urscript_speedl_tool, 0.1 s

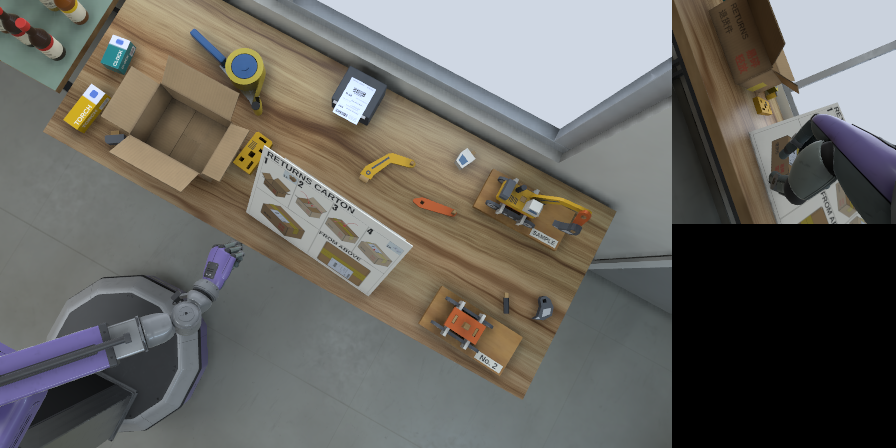R -251 1323 63, 50 82 27, 5 -34 94, 6, tips 15 29 122, 15 66 123, 6 36 87, -9 32 78, -18 32 70. Base. Camera 1416, 1 99 10, 100 -1 0

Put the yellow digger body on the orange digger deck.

speedl(in_tool([0.199, 0.102, 0.063, -0.17, -0.09, -0.23]), a=5)
rq_move(236)
set_thumb([0.000, 0.000, 0.000])
set_index([0.000, 0.000, 0.000])
set_middle([0.000, 0.000, 0.000])
set_ring([0.000, 0.000, 0.000])
set_little([0.000, 0.000, 0.000])
set_base([0.000, 0.000, 0.00])
